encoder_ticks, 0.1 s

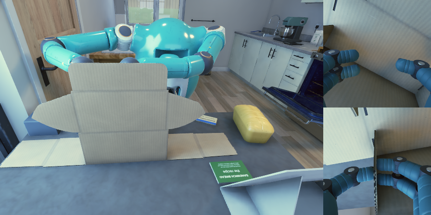R joints 58 77 -47 109 73 -79 -37, 490 -340 95, 26 -3 -96, 13 99 1, 0, tips 0 -10 128, 12 6 130, -12 5 130. L joints 95 -4 -61 52 72 -86 8, 448 -218 91, 4 -15 -99, -43 89 -15, 48, tips 0 34 131, 12 -31 131, -12 -31 131. Torso joints 473. Base. Camera 988 -137 498, -86 10 -50, 9 100 4
2706,2924,1517,3289,2878,1144,1625,0,0,-10,128,12,6,130,-12,5,130,3127,2002,1357,2642,2862,1071,2135,48,0,34,131,12,-31,131,-12,-31,131,473,0,0,2048

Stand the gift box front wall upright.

2697,2915,1508,3283,2870,1152,1621,0,0,3,120,12,-5,123,-12,-5,124,3098,2044,1415,2765,2870,1035,2399,46,0,32,130,12,-31,131,-12,-31,131,472,0,0,2048
